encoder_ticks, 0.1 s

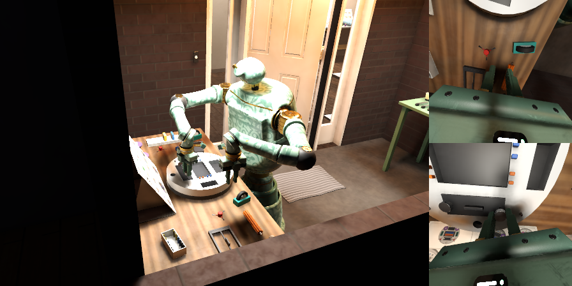R joints 102 8 -99 81 -117 97 -140, 518 5 113, 1 0 -100, -4 100 0, 24. L joints 99 58 -82 119 131 -118 -3, 442 253 179, 0 0 -100, -97 25 0, 24. Torso joints 262. Base. Camera 1227 1141 1022, -53 -69 -49, -80 60 3
3210,2143,918,2966,716,3152,459,24,3171,2703,1111,3403,3543,706,2009,24,262,0,0,2048

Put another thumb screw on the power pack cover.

3200,2138,912,2956,716,3146,456,16,3170,2703,1111,3403,3543,706,2008,24,262,0,0,2048
